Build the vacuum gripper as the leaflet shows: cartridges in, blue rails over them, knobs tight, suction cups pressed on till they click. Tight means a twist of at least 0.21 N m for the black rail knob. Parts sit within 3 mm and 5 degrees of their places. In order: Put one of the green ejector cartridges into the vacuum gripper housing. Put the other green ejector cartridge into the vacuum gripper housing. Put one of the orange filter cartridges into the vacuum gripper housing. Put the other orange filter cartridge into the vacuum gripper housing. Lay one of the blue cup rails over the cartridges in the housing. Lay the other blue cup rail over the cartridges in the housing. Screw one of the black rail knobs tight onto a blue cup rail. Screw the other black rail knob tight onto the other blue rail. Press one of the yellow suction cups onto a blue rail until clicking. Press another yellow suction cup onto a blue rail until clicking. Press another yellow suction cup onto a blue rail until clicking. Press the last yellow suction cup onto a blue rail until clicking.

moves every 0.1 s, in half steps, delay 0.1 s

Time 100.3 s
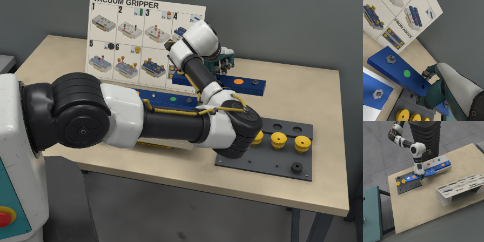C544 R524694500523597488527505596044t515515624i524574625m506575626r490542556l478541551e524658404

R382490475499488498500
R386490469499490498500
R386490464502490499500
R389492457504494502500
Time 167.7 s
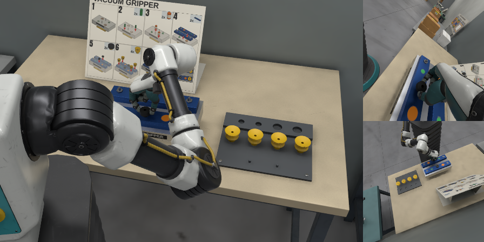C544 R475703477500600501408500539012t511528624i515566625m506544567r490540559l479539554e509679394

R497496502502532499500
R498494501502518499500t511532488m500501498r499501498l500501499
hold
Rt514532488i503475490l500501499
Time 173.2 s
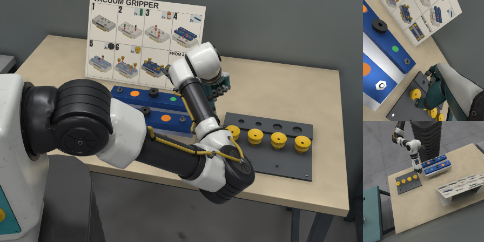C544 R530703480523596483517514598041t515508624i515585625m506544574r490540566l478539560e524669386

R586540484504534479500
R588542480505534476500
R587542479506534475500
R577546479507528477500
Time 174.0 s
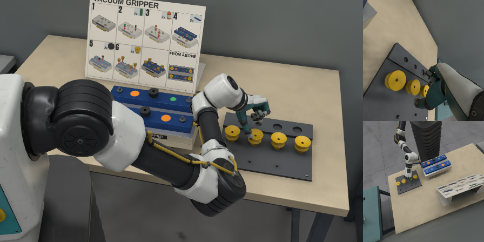C544 R557719474538590478550500586041t515508624i515585625m506544574r490540566l478539560e519674383

hold
hold
hold
R499504498
R499514498t500506500i500494500
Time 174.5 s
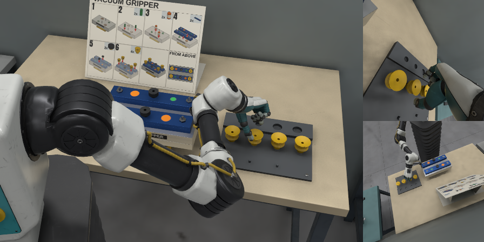C544 R557720474538590478550500587041t515508624i515585625m506544574r490540566l478539560e518675383

R497528500
R497534500i500495500
R497528500t500504500i500495500
R497512500i500495500
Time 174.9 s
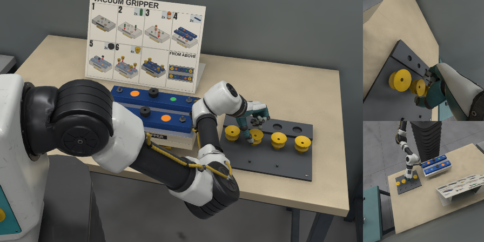C544 R557725474538590478550500587033t515514624i515579625m506544574r490540566l478539560e515678383

R497502500t500503500i500495500
Rt500504500i500495500
Ri500495500
Rt501504500i500495500
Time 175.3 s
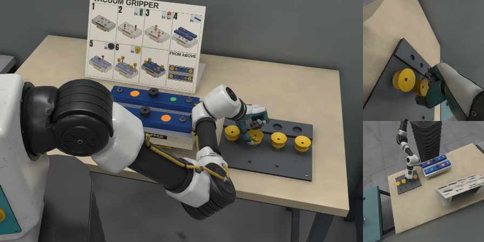C544 R557727474538590478550500587025t515518624i515573625m506544574r490540566l478539560e515678383

Rt500501500i499500500
Rt501507499i501493499m500500499r500500499l500500499
Rt501516497i502485496m500500497r500500497l501500497
Rt502521495i503479494
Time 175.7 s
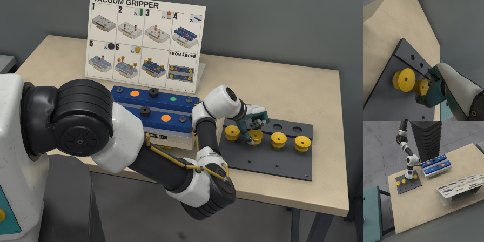C544 R557727474538590478550500587022t515520624i515571625m506544573r490540565l479539558e515678383

Rm500500497r500500497l501501497
Rt501522495i502479494m500500497r500500497
Rt501521495m500500497l500500498
Ri503479494m500500497r500500497l500500498
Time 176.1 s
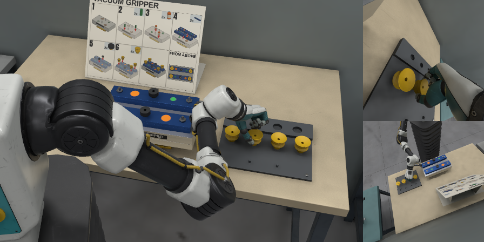C544 R557727474538590478550500587021t515521624i515570625m506544569r490540561l479540555e515678383

hold
R497488500m500500497r500501497l500501498
R497472500
R490452503500494500500m500500497r500501498l500501498
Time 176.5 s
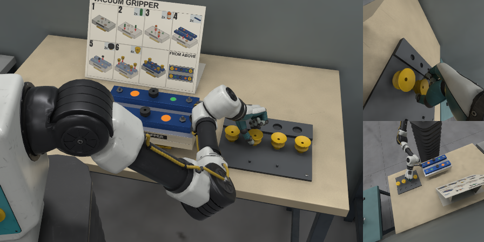C544 R557726474538590478550500587021t515521624i515570625m506544566r490540558l478541553e516677383

R472432506500484500500
R450424511500474500500
R434430516500466500500m500501499r500501499l500501499
R425442517498460501500
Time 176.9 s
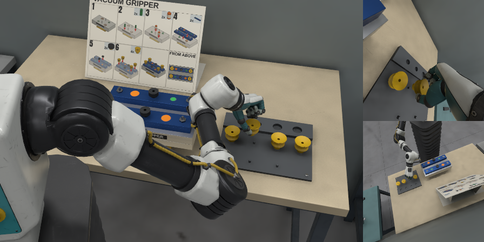C544 R551714475541590483539499592021t515521624i515570625m506544563r490541557l478541552e522672380

R423448518498458501500
R426454519500458500500r499502499
R426458519500460500500
R428462518498460501500
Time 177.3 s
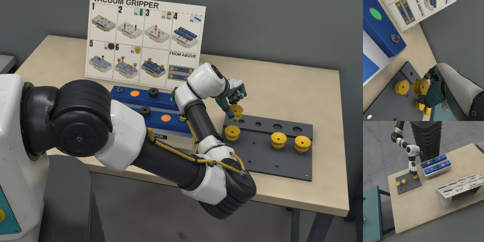C544 R537704480544590495512500599022t515521624i515570625m506545563r490543556l478542551e524670379

R425462517498458501500
R426464519500458500500
R426466519501460502500
R426468519501460502500
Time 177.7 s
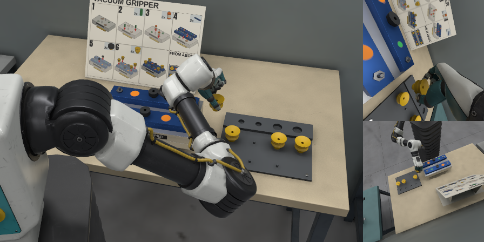C544 R523698483544589507485500599022t515521624i515570625m506545563r490543556l478542551e523671381

R426470519500458500500
R426470519500458500500
R427472520498458501500
R427474520498460501500
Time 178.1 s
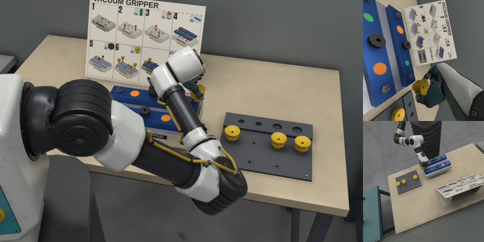C544 R509692487540590519458500591022t515521624i515570625m506545563r490543556l478542551e518675386

R427476520501460502500
R426478519501460502500
R428478518500458500500
R428480518500458500500
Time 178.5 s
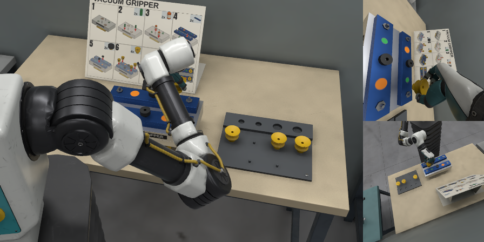C544 R495688492533590529435500576022t515521624i515570625m506545563r490543556l478542551e509680393

R428482518500458500500
R428484518498460501500
R429484519498460501500
R429486519498460501500
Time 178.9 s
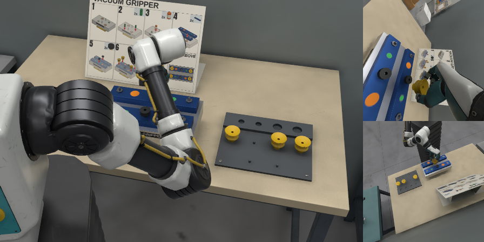C544 R481685496524590536416500555022t515521624i515570625m506545563r490543556l478542551e499683402

R429490519500458500500
R429494519501458502500
R429498519501458502500
R431504518500460500500
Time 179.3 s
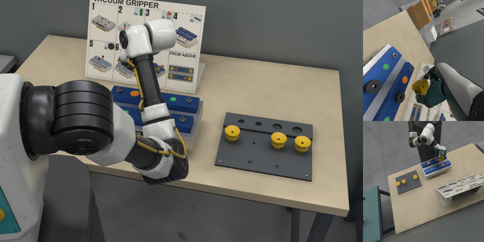C544 R467684500513590542404500530022t515521624i515570625m506545563r490543556l478542551e487683411

R428514518500460500500
R438528515500464500500
R453544511500474500500
R474542505500486500500
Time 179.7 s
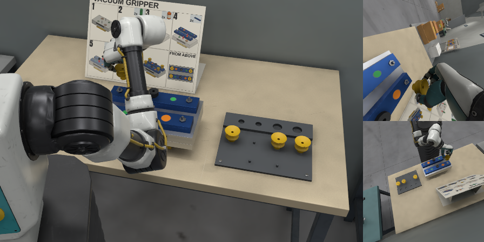C544 R454688504502590544400500504022t515521624i515570625m506545563r490543556l478542551e476683417

R487526500500494500500
R498508497
hold
hold
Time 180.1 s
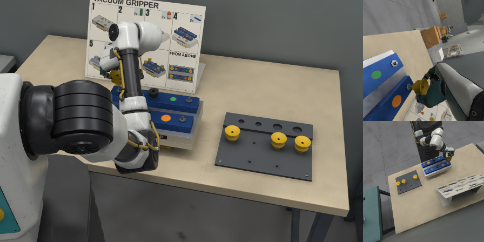C544 R452694504500590544400500500022t515521624i515570625m506545563r490543556l478542551e475684416

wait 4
R498494497
hold
R498496497
hold
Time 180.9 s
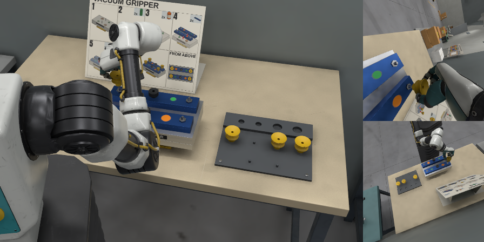C544 R452694504500590544400500500022t515521624i515570625m506545563r490543556l478542551e475684416

hold
R499500498
R498504497
R498508497
R498508497
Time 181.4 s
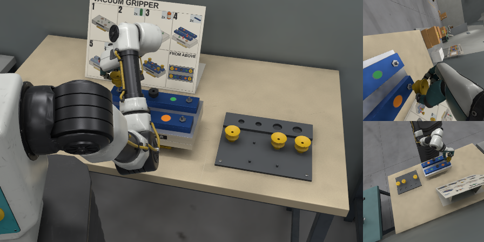C544 R452695504500590544400500500022t515521624i515570625m506545563r490543556l478542551e474684416

R499508498
R499510498
R499510498
R498510497
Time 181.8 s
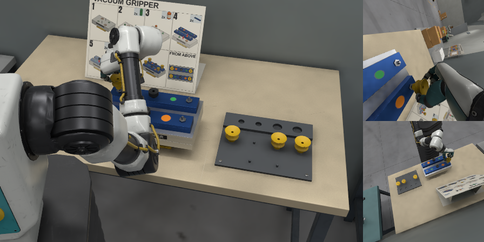C544 R452698504500590544400500500022t515521624i515570625m506545563r490543556l478542551e474685415

R498508497
R498510497
R499510498
R499508498
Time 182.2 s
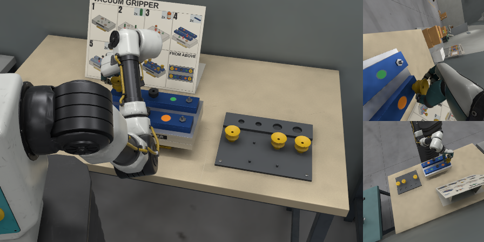C544 R452699504500590544400500500022t514521624i515570625m506545563r490543556l478542551e474685414

R499496498
hold
hold
hold
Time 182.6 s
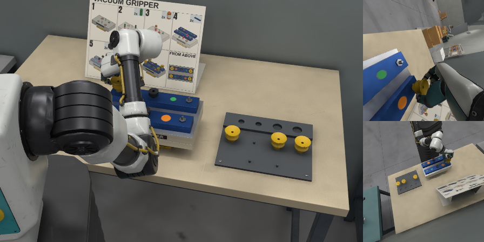C544 R452699504500590544400500500022t514521624i515570625m506545563r490543556l478542551e474685414

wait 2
R498504497t502525493i503476492
R499512498t503532490i505469489
R498518497t503533489i505468488
R499524496
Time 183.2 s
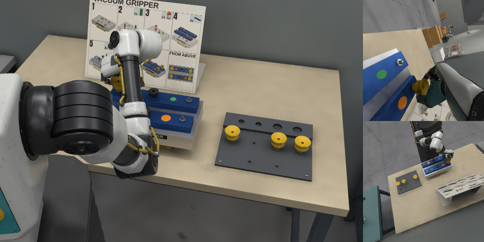C544 R452699504499590545400499500020t511522623i524570625m506545563r490543556l478542551e474685414

R502528496t510531490i494468487
R502530499t510531491i495470488
R501528502t511531490
R500522503
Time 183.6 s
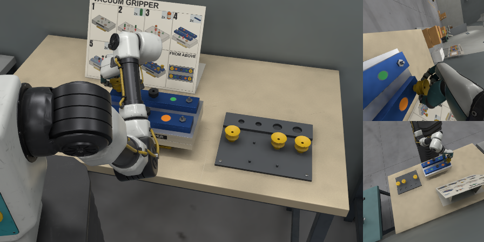C544 R452700504499589545400499500020t506522623i520569625m506545563r490543556l478542551e474686413

R501510502
R500498500
R500490500
R499486498
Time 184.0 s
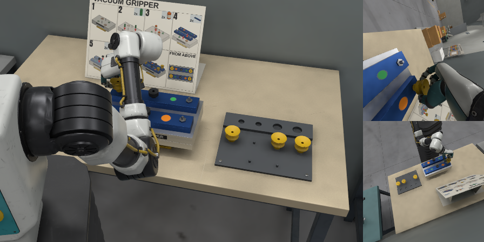C544 R452700504499590544400499500020t509522623i524568625m506545563r490543556l478542551e474685414

hold
R499488496
hold
hold
R498496497500500500500
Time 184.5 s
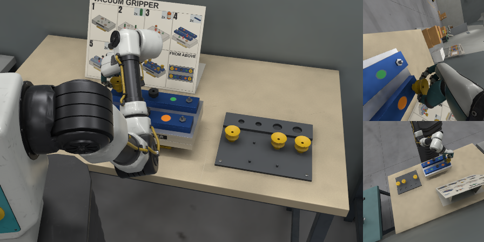C544 R452699504499590543400499500020t510522624i524569625m506545563r490543556l478542551e475685414

hold
hold
hold
R499496498500500500500
hold
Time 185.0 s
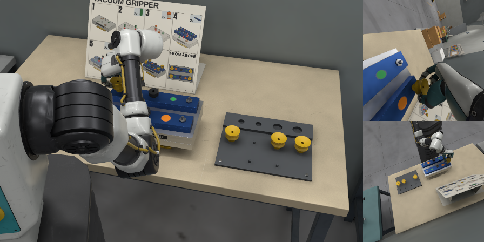C544 R452699504499590543400498500020t510522624i524569625m506545563r490543556l478542551e475685414

Rt506532490
hold
R499496498500500500500
hold
hold
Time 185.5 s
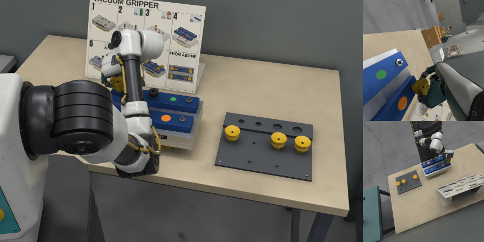C544 R452699504498590543400497500020t510522624i524569625m506545563r490543556l478542551e475685414

hold
Rt504526493i495474491
R498492497502500496500t501510498i497490497
R498488497504500495500t501499500i502501500
Rt502497500i504502500
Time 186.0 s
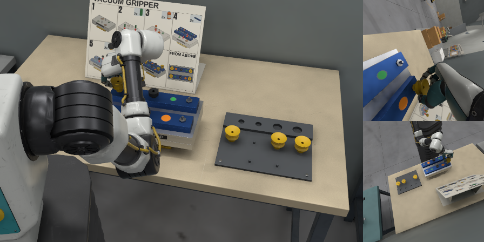C544 R452699504499590544400499500023t510520624i524571626m506545563r490543556l478542551e475685414

R498488497t500496499i502504500
Rt502489500i498513501m500499505r500499502l500500502
Rt504489500i495512500m500500506r500498506l501498505
R498498497499500498500t504493501i493506500m500500506r500498504l501497506
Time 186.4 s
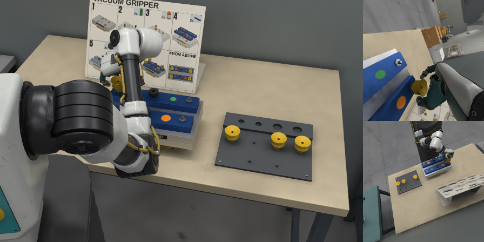C544 R452698504500590544400499500038t512510624i523582626m506544567r490542558l478542553e475685414

Rt502500500i494501499m500500506r500498506l500499503
R499498498i496500500m500499505r500499505l500500502
Rt501502500l500500502
Ri499500500m500500502
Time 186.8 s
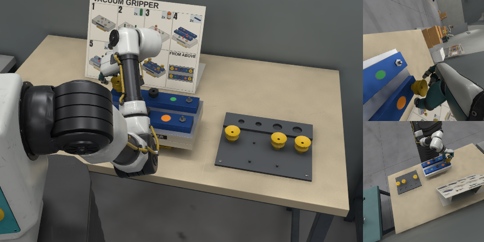C544 R452698504500590543400500500038t515510624i516583626m506543573r490540565l478540557e474685414

R499494498i499500500r500500501
R498474497l501500501
R500452497t500498501i499502500
R515442493500510500500t500498500
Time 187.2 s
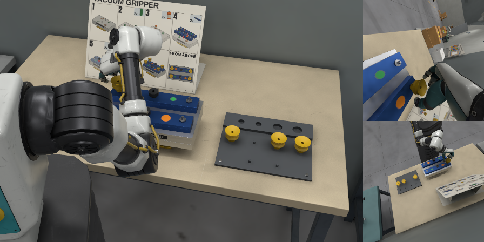C544 R452694504500590543400500500039t515510624i515584626m506544574r490540566l479540559e475684416

R533446487500522500500l500499501
R553464480500532500500
R564480478500536500500
R569492478500540500500
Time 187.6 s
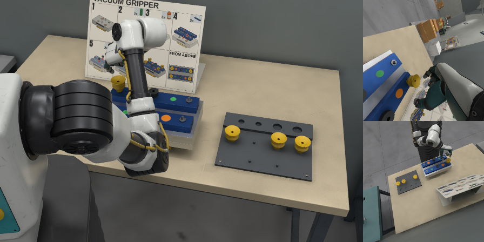C544 R462687501508590543402500519041t515508624i515585626m506544574r490540566l478539560e484684412

R567498479500540500500
R567502479502542499500
R567504479502540499500
R570506479502540499500
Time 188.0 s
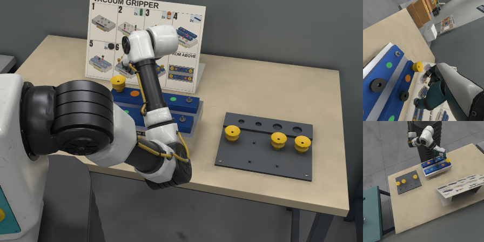C544 R476688497519590539410500544041t515508624i515585626m506544574r490540566l478539560e496684403

R570508479500540500500
R568510480500540500500
R568510480500540500500
R568512480502540499500
